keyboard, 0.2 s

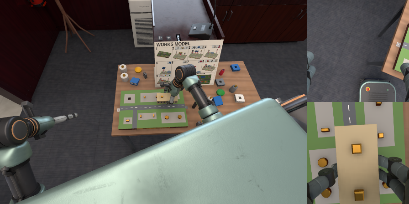R 85 713 405, -26 97 0, -1 0 100, 49, tips 0 -33 145, 12 33 147, -12 33 147. L -385 526 186, -17 89 42, 92 0 38, 126, tips 0 75 145, 12 -74 147, -12 -74 147. Base. Camera 830, 0 88 47, 100 0 0

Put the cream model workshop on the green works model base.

R> d1 f1 w1 x15 L> d1 w1 B -1 1 0.1
